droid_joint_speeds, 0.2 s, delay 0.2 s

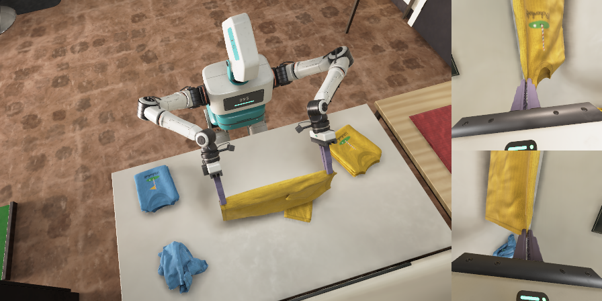R joints 142 40 -123 96 -90 59 -36, 629 -230 266, 75 1 -66, 66 1 75, 4. L joints 143 38 -124 97 -91 59 -31, 624 214 264, 75 1 -66, -66 -2 -75, 4. Torso joints 200. Base. Camera 1015 -242 1344, -49 7 -87, 26 96 -7

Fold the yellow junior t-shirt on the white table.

[0.03, 0.18, -0.05, 0.40, 0.00, 0.11, 0.17, 0.98, -0.04, 0.19, 0.05, 0.42, -0.06, 0.16, 0.20, 0.96, 0.001, 0.000, 0.000, 0.00]
